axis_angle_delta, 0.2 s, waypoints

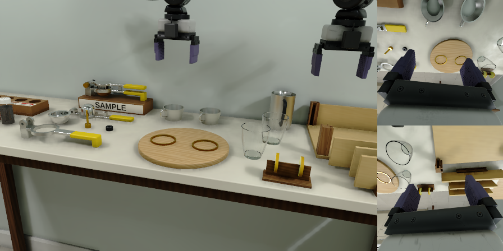R 219 -292 215, 1 0 -100, 12 -99 0, 94. L 285 128 212, 1 0 -100, -13 -99 0, 94. Base. Camera -586 -129 331, 91 22 -34, 25 -97 4

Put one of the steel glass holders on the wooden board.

right position: -6.5 4.2 -1.1; rotation: -0.03 0.12 0.99 2.8
left position: -3.2 6.2 -0.8; rotation: 0.11 0.02 -0.99 2.9
base: 0.0 0.0 0.0
